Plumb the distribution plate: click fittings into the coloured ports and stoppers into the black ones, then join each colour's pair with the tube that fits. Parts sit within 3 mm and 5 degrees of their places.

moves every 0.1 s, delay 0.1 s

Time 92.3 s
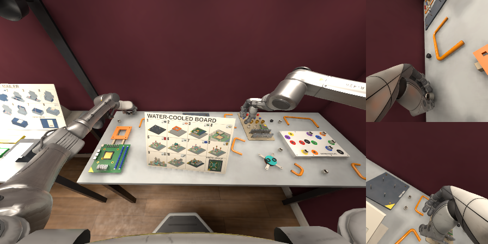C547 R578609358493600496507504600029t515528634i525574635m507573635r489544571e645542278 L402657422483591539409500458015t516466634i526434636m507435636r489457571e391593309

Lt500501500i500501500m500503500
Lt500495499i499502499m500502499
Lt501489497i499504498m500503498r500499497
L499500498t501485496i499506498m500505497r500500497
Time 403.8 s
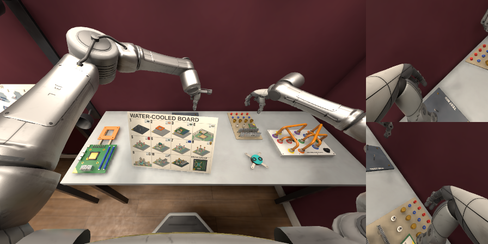C547 R607621392508600496466506594069t512508634i526594635m507594635r489544571e639565286 L520617396505600500477501403046t512492633i516406634m507453580r489456571e442528334

done
